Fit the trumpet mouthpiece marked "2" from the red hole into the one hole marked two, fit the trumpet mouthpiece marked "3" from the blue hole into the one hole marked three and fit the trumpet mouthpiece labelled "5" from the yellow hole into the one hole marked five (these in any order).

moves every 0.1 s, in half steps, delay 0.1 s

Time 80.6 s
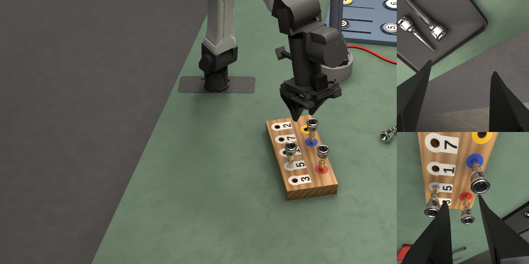C542 R539741524512595473589501545038 L637744507481589459592531525075

R514498521496494498500
R507496511
R504498504
hold
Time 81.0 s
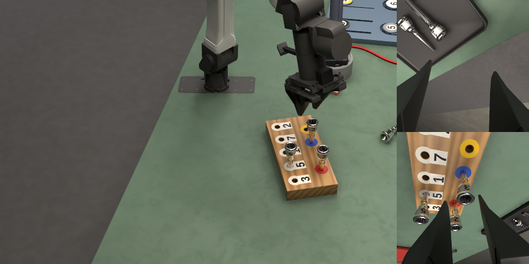C542 R542742528514595473587501549038 L637744507481589459592531525075

hold
R504514496498500500500
R507532493500500500500
R507548487
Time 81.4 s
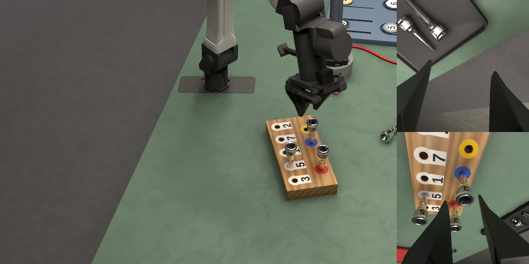C542 R542744528514595473587501549038 L637744507481589459592531525075

R509556483502502502500
R505556484
R503550488
R499538492
